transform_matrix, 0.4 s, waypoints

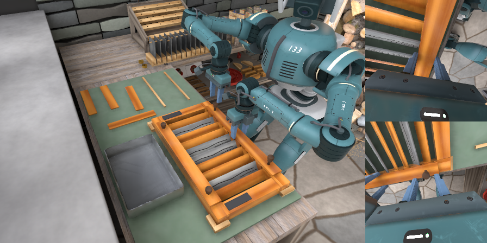R 369 -58 936, 0 0 -100, 0 -100 0, 42. L 368 114 869, 1 1 -100, -100 0 -1, 41. Base. Camera 888 642 1544, -35 -67 -66, -89 46 0
right matrix: 1.000 0.002 0.003 0.369 0.002 -1.000 0.004 -0.058 0.003 -0.004 -1.000 0.936; gripper: 0.042
left matrix: 0.005 -1.000 0.005 0.368 -1.000 -0.005 0.008 0.114 -0.008 -0.005 -1.000 0.869; gripper: 0.041
base: 0.000 0.000 0.000

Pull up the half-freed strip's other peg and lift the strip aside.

right matrix: 1.000 0.001 0.002 0.370 0.001 -1.000 0.003 -0.058 0.002 -0.003 -1.000 0.972
left matrix: 0.041 -0.999 0.003 0.371 -0.999 -0.041 0.007 0.119 -0.007 -0.004 -1.000 0.918; gripper: 0.031
